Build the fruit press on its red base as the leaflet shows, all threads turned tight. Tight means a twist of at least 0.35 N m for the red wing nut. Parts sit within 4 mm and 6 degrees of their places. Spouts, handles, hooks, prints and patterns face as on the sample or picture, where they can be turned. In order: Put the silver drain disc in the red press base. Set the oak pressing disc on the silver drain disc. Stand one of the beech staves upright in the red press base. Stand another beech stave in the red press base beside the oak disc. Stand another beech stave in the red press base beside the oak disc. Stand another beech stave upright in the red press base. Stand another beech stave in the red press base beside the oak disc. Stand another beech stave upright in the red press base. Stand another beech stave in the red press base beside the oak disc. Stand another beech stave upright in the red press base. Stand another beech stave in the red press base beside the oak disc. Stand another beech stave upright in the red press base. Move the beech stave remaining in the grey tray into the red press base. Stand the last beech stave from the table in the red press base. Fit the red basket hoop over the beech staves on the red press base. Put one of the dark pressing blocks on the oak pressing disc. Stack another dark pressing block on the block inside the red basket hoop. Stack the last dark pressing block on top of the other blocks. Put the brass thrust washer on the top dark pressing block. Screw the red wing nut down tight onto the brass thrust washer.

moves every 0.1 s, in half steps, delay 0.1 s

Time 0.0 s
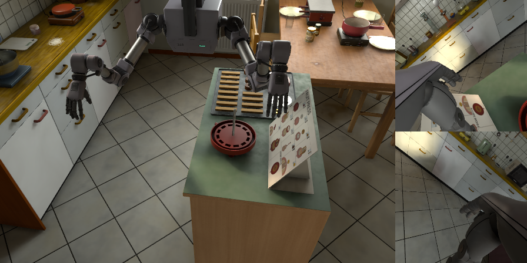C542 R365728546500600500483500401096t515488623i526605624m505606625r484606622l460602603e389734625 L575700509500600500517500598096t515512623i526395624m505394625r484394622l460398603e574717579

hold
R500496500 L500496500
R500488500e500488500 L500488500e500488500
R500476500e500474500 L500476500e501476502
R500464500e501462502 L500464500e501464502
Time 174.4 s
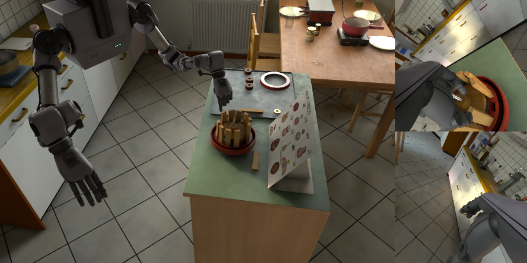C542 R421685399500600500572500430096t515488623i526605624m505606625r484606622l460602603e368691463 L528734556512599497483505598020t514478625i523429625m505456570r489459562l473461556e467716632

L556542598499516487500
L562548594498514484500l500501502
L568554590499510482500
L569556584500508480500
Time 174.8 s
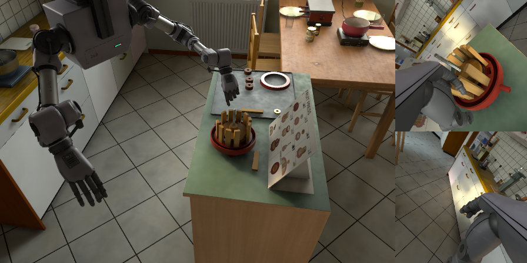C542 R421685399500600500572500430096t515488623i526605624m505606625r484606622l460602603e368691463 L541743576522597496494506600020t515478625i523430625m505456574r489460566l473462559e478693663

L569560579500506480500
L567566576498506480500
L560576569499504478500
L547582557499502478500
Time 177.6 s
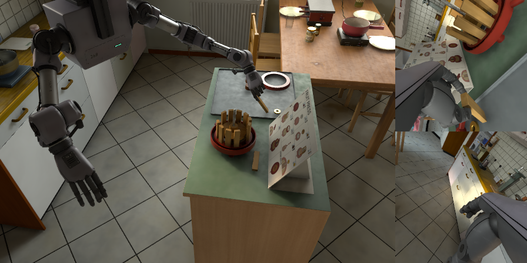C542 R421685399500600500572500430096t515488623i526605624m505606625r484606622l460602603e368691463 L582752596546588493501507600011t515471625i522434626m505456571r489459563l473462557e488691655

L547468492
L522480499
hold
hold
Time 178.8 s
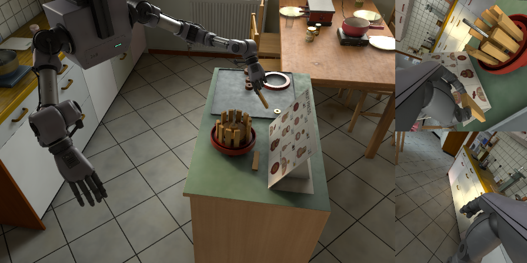C542 R421685399500600500572500430096t515488623i526605624m505606625r484606622l460602603e368691463 L574731580539592492505506600010t515471625i522435625m505456567r488458559l473461554e492688653

L423430435503508514500t501489497i499510497r500499497l500499498
L420430433501506513500t502488497i499512496m500499498l500499498
L416434436502506516500t502487497i499513496m500499498
L417438441502506516500l500500499
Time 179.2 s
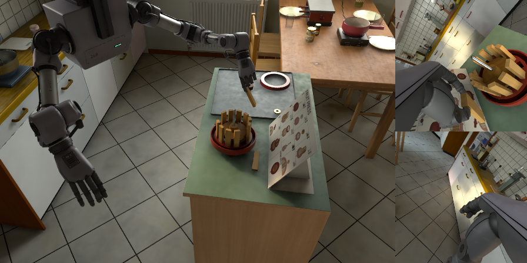C542 R421685399500600500572500430096t515488623i526605624m505606625r484606622l460602603e368691463 L556717567529595492509505599010t514470624i522435625m505456564r488457557l472460552e493688652

L413440439503508514500
L405446442503508514500t503487496
L403458446502506516500
L403490457504506517500
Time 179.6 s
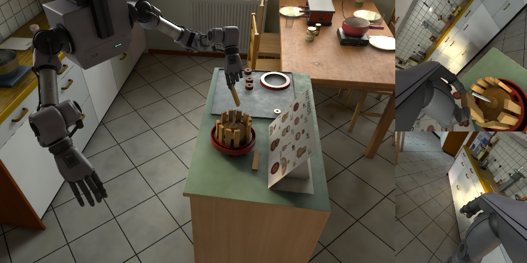C542 R421685399500600500572500430096t515488623i526605624m505606625r484606622l460602603e368691463 L537705555519598493514504599010t514470624i522435625m505455563r488457556l472460551e493694642

L406526465504508517500
L440572479505508515500
L474604489505506515500t504489498i499511497r500500499
L501616492505506515500t503491498i499510497
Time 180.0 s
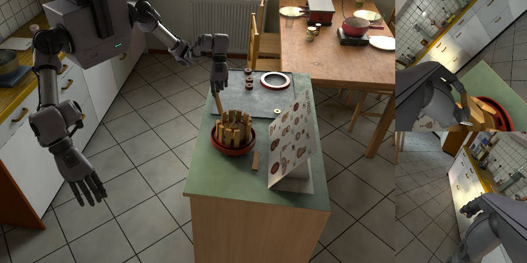C542 R421685399500600500572500430096t515488623i526605624m505606625r484606622l460602603e368691463 L521714548507600495518503598010t514470624i522435625m505455563r488457556l472460551e484707629

L514614493505506515500t503489497i499511497
L518592494503504512500t503487496i499512496
L515564495503504508500i499513496
L510534498
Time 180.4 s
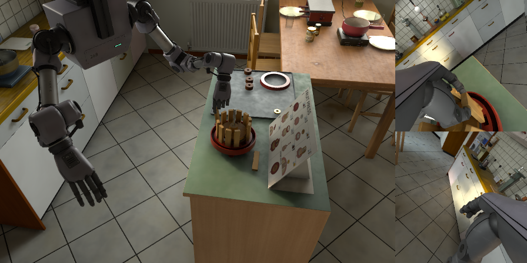C542 R421685399500600500572500430096t515488623i526605624m505606625r484606622l460602603e368691463 L523735547497600498522502598010t515470624i522435625m505455563r488457555l472460551e477713624

Lt502488497i499512497
L500500500t502490497i499511497
Lt502494498i499507498
Lt502494499i499506498m500500501r500500502l500500501
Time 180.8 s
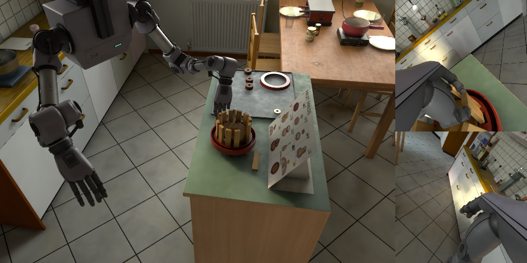C542 R421685399500600500572500430096t515488623i526605624m505606625r484606622l460602603e368691463 L523738547496600499522502597010t515470624i522435626m505455563r488457555l472460551e476714621

L497500503497500497500m500500502l500501501
L491500505495500496500r500501502
L491502507495500496500
L491502505498500495500
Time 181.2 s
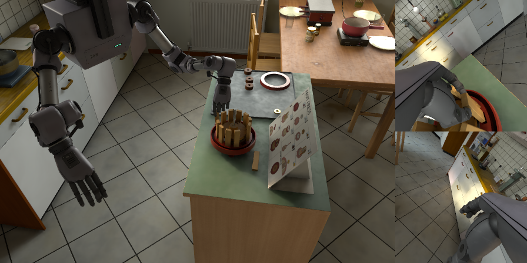C542 R421685399500600500572500430096t515488623i526605624m505606625r484606622l460602603e368691463 L522738547498600497522504597011t515471625i522435625m505455565r488458557l472461552e475714624

L495508502499500497500
L497510501
L502512501m500501501r500500501l500500501
L502510501
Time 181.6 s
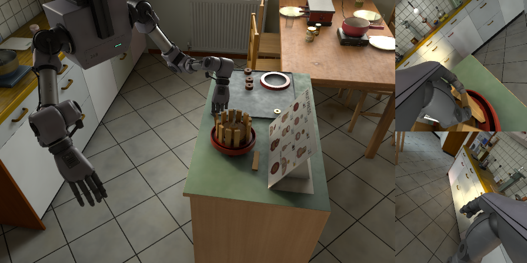C542 R421685399500600500572500430096t515488623i526605624m505606625r484606622l460602603e368691463 L521740548500600496523504597011t515471625i522435625m505455565r488458558l472461552e473715626

L500500500t501492498i499507498
L497498501i499508498r500500499
Lt502491498m500499499l500500499
Lr500499499
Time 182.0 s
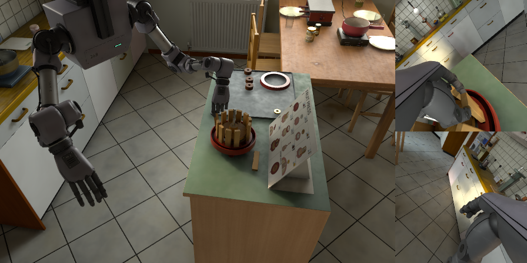C542 R421685399500600500572500430096t515488623i526605624m505606625r484606622l460602603e368691463 L521740548500600496523504597010t515471625i522435625m505456566r488458558l472461553e473715626

Lm500499498r500499499
hold
Lt501494499i499506499
L500496500m500501501r500501501
L500492500
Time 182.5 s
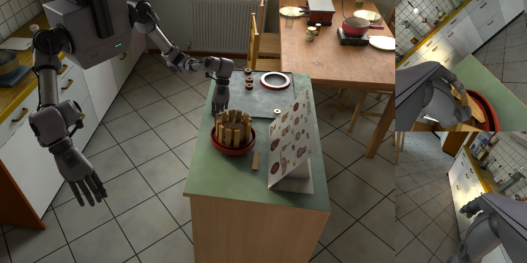C542 R421685399500600500572500430096t515488623i526605624m505606625r484606622l460602603e368691463 L521740548500600496522504597011t515470625i522434625m505455564r488457557l472461552e473715626

L503494499503502499500m500501502l500500501
L503498499503504499500
L501504498503502499500
L500508500
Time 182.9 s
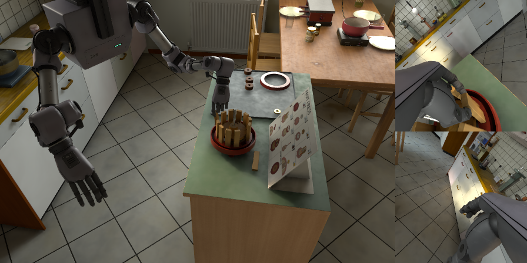C542 R421685399500600500572500430096t515488623i526605624m505606625r484606622l460602603e368691463 L522739548500600497524503597010t515471625i522434626m505456565r488458558l472461553e474715625

L501510498
L501510498
L503508499
L505506498
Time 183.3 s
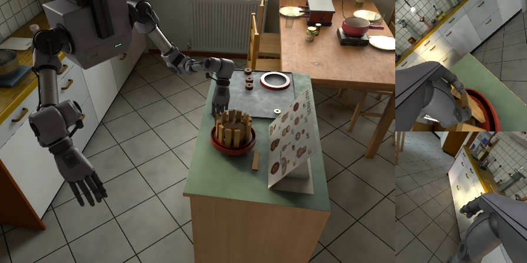C542 R421685399500600500572500430096t515488623i526605624m505606625r484606622l460602603e368691463 L522741548501600497524502597010t515471625i522434626m505456566r488458558l472461553e473715623

L508506497
L508506497
L507506499
L508508497
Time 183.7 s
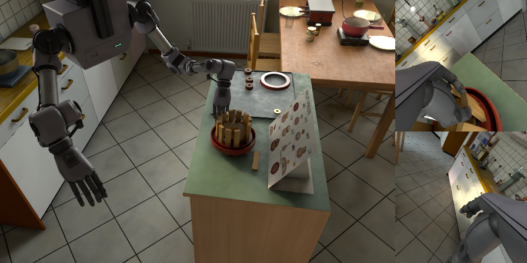C542 R421685399500600500572500430096t515488623i526605624m505606625r484606622l460602603e368691463 L523742547501600497524502597010t515471625i522434626m505456566r488458558l472461553e473715622

L506508496
L505508498
L503506499
hold
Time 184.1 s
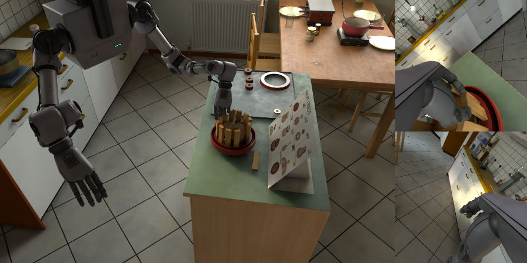C542 R421685399500600500572500430096t515488623i526605624m505606625r484606622l460602603e368691463 L524744546501600498524502597010t515471625i522434626m505456566r488458558l472461553e473715621

hold
hold
L500500500t501496499i500503499
L500502500t500499500i500501500
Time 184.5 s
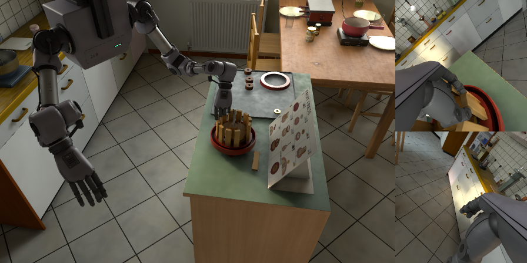C542 R421685399500600500572500430096t515488623i526605624m505606625r484606622l460602603e368691463 L525744546501600497524502597010t515471625i522434626m505456566r488458558l472461553e473716621

Lt500501500i500499500
hold
Lt500501500i500499500
L500496500t500501500i500499500
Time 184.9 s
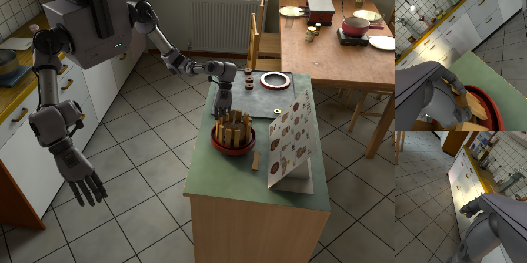C542 R421685399500600500572500430096t515488623i526605624m505606625r484606622l460602603e368691463 L525744546501600497524502597012t515472625i522433626m505456566r488458558l472461553e473716621

L500480500t500505500i500495500
L502460501t500506500m500500504r500501504l500501503
L507440503m500500506r500501505l500501504
L516428504i500500499m500500506r500501506l500501504
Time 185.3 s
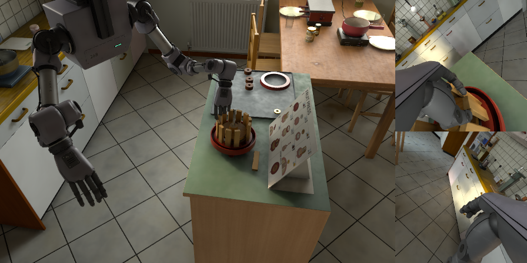C542 R421685399500600500572500430096t515488623i526605624m505606625r484606622l460602603e368691463 L525740546501600497524502597018t515476625i523429626m505456566r488459559l473461554e475715621

L535424509i500501500m500500505r500501504l500501503
L554426510t500500499r500501503l500501503
L555438508r500500502
L537458505
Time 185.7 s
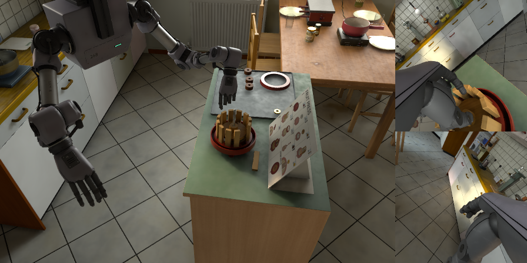C542 R421685399500600500572500430096t515488623i526605624m505606625r484606622l460602603e368691463 L532725548501600498524502597020t515478625i523429626m505456573r489460565l473462558e485708623

L519478502
hold
L500500500
hold
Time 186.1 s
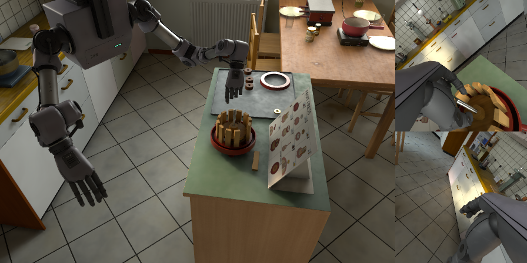C542 R421685399500600500572500430096t515488623i526605624m505606625r484606622l460602603e368691463 L537719549501600497524502597020t515478624i523429626m505456574r489460566l473463560e490704622

hold
hold
B501501499
B509504492
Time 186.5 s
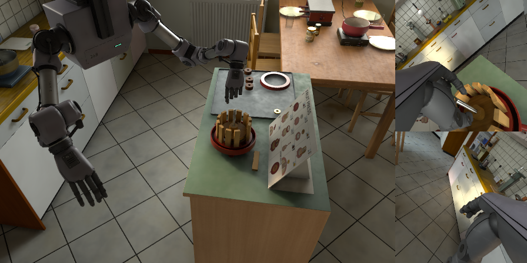C542 R421685399500600500572500430096t515488623i526605624m505606625r484606622l460602603e368691463 L537719549501600497524502597020t515478624i523429626m505456574r489460566l473463560e490704622

B522511480
B536517467
B546522458
B551524453
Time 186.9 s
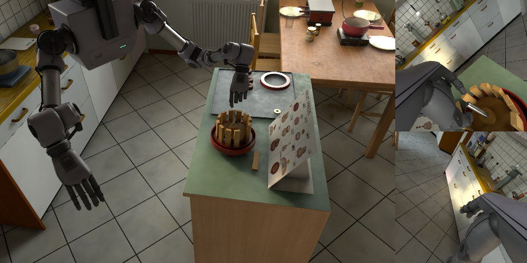C542 R420685395500600500568500427096t515488623i526605624m505606625r484606622l460602603e370691461 L543719538501600497529502596020t515478624i523429626m505456574r489460566l473463560e501704614

B550523454
B542520462
B531515471
B517508484
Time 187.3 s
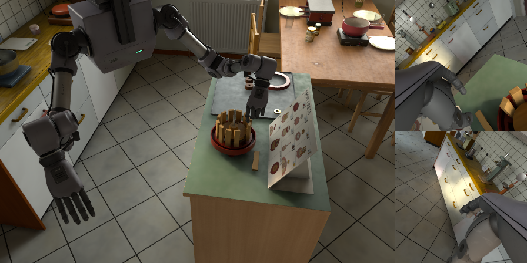C542 R417685384500600500558500419096t515488623i526605624m505606625r484606622l460602603e376691457 L558719510500600497541502591020t515478624i523429626m505456574r489460566l473463560e526704591

hold
hold
hold
hold
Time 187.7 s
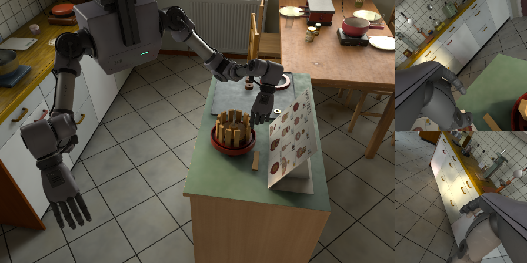C542 R416685382500600500556500417096t515488623i526605624m505606625r484606622l460602603e378691456 L561719504500600498544502590020t515478624i523429626m505456574r489460566l473463560e531704585

hold
hold
L501522494498486498500
L501546486497472493500
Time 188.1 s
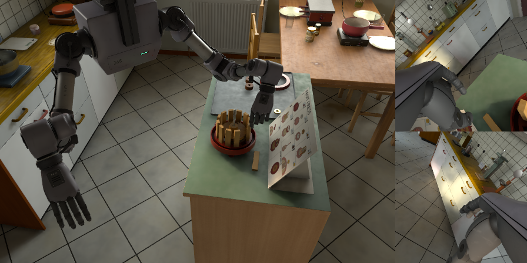C542 R416685382500600500556500417096t515488623i526605624m505606625r484606622l460602603e378691456 L561719504500600497544502590020t515478624i523429626m505456574r489460566l473463560e531704586

L498566479496458489500
L501572476494448487500
L501572476495442485500
L502568478497440483500
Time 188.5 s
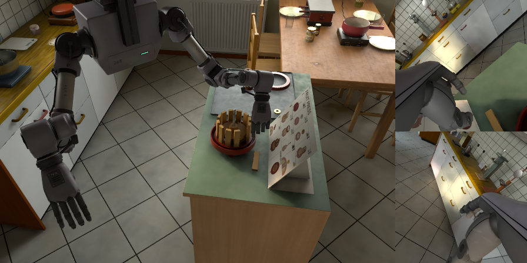C542 R416685382500600500556500417096t515488623i526605624m505606625r484606622l460602603e378691456 L561731500508600496517503599020t515478624i523429626m505456574r489460566l473463560e519713585

L503564482499440484500
L505562485501440484500
L505556487503440484500
L503556486505438485500
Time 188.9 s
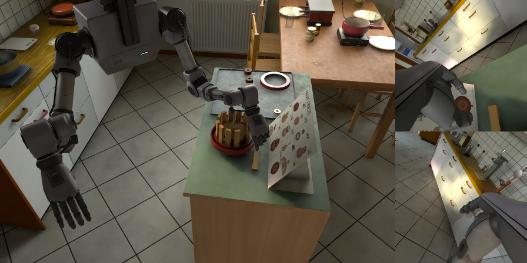C542 R416685382500600500556500417096t515488623i526605624m505606625r484606622l460602603e378691456 L563745497519598501474504597020t515478624i523429626m505456574r489460566l473463560e498721577

L501554486507438485500
L501550486507440485500
L501546486509442485500
L500546488511442488500
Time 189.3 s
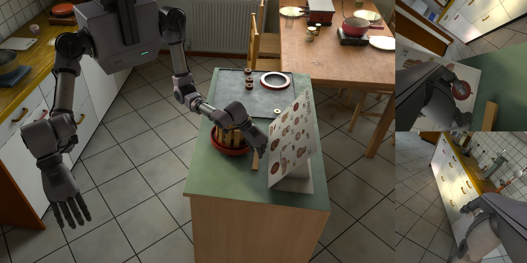C542 R416685382500600500556500417096t515488623i526605624m505606625r484606622l460602603e378691456 L564756495525596515435505576020t515478624i523429626m505456574r489460566l473463560e483722565

L500546488511440488500
L502544490510440490500
L502540492512442492500
L503538493511444494500
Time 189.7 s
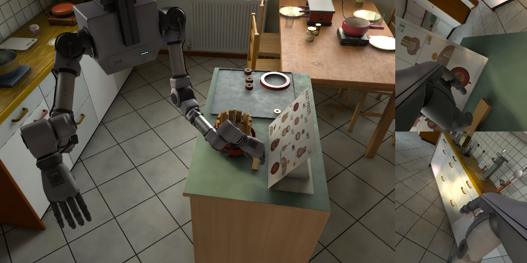C542 R416685382500600500556500417096t515488623i526605624m505606625r484606622l460602603e378691456 L564765493522592532410506543020t515478624i523429626m505456574r489460566l473463560e482718553

L503530494509454496500
L500522498507468497500
L500512500504482499500
L500504500
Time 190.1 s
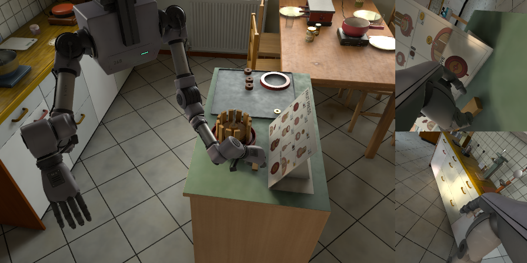C542 R416685382500600500556500417096t515488623i526605624m505606625r484606622l460602603e378691456 L564772493512589545401508511020t515478624i523429626m505456574r489460566l473463560e490710540

hold
hold
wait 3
L498502502
hold
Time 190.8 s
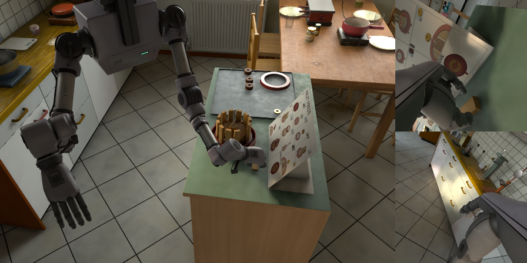C542 R416685382500600500556500417096t515488623i526605624m505606625r484606622l460602603e378691456 L564772493511588546401508509020t515478624i523429626m505456574r489460566l473463560e491709538

hold
hold
L502514500t500499501i500503500
L502528502500498502500t500496501i499506500
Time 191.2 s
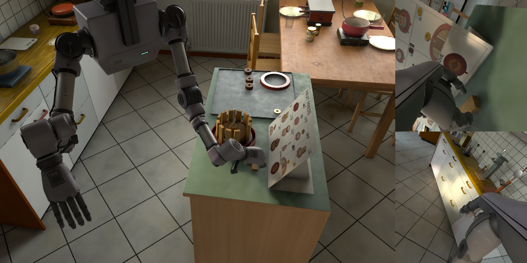C542 R416685382500600500556500417096t515488623i526605624m505606625r484606622l460602603e378691456 L564772493511588546401508509020t515478624i523429626m505456574r489460566l473463560e491709539

L500524502t500495500i499506500
L500512500500500500500t500494500i499506500
L500506498t500494500i499506500
L500510500t500499499i500502499
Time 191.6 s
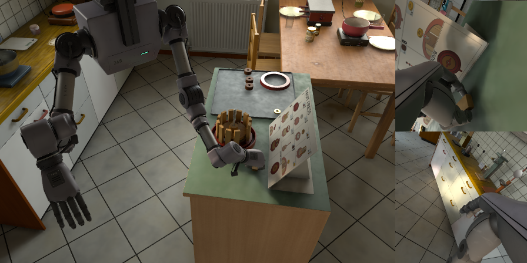C542 R416685382500600500556500417096t515488623i526605624m505606625r484606622l460602603e378691456 L564776493510588546401508508013t515474625i522435626m505456574r489460566l473463560e492707537

L498512502t501497499i500503499m500500499r500500499l500500499
L496508501m500500498r500500498l500500498
L495484507m500500497r500500497
L497454514l500499498
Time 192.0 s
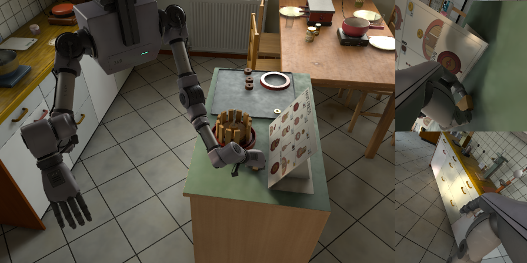C542 R416685382500600500556500417096t515488623i526605624m505606625r484606622l460602603e378691456 L564777493511588546401508508013t514474625i522437625m505456573r489460565l473463559e493707537

L505426527
L512416543
L514422562
L516434574
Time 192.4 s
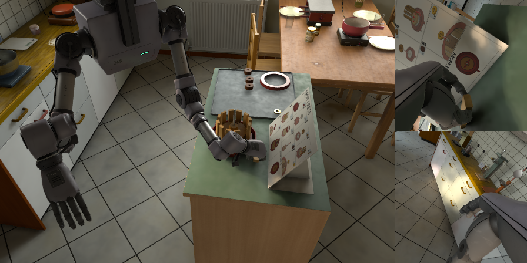C542 R416685382500600500556500417096t515488623i526605624m505606625r484606622l460602603e378691456 L565763498510589545401507508012t515474625i522437626m505456571r489460563l473462557e488713544

L518452585
L518466587
L515468572
L511468549
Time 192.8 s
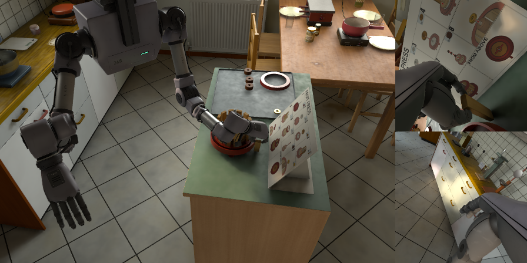C542 R416685382500600500556500417096t515488623i526605624m505606625r484606622l460602603e378691456 L568753515510589545401507508012t515474625i522437626m505456571r489460563l473462557e487719557

L506478522
hold
L500500500
hold
